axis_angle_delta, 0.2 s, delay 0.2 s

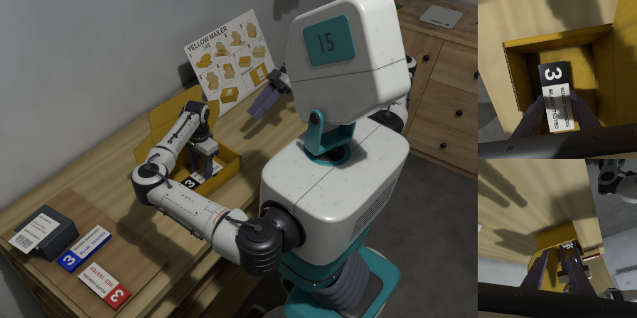R 477 -229 167, 18 75 -63, -85 44 28, 40. L 492 7 37, -2 1 -100, 100 -1 -2, 54. Base. Camera -229 599 1025, 49 -52 -70, -73 -69 0

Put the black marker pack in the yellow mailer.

right position: 0.0 0.0 0.0
left position: 0.1 0.0 -1.9; rotation: -0.22 -0.97 -0.13 0.2; gripper: 4.5
